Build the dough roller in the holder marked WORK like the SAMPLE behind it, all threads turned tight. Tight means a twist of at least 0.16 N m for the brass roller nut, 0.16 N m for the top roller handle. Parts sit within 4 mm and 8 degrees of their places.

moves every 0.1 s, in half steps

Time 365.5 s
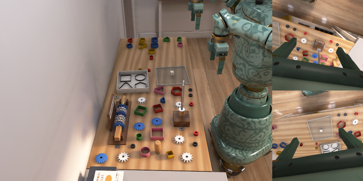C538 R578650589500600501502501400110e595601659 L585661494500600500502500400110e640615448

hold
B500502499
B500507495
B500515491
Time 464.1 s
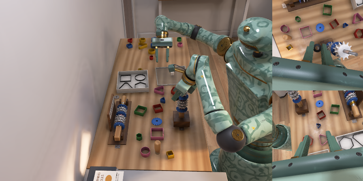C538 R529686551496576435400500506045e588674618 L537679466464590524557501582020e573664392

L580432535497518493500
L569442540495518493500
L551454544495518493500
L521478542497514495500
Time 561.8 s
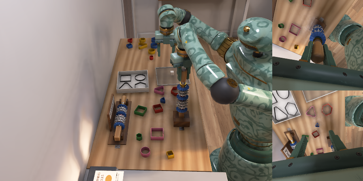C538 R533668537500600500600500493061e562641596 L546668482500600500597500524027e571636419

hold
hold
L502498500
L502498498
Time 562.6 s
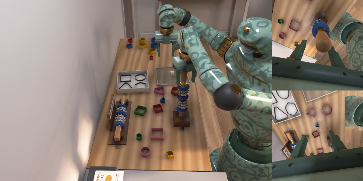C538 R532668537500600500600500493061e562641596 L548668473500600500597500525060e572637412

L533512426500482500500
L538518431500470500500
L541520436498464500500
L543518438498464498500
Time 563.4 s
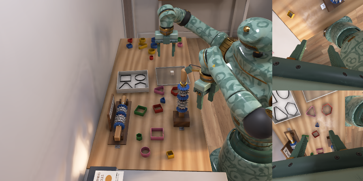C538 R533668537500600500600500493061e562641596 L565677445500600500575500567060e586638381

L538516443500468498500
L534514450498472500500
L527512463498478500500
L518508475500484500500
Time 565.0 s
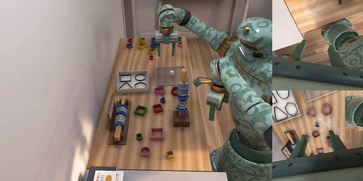C538 R533668537500600501600500493061e562641596 L571680435500600500559500581060e597640369

done
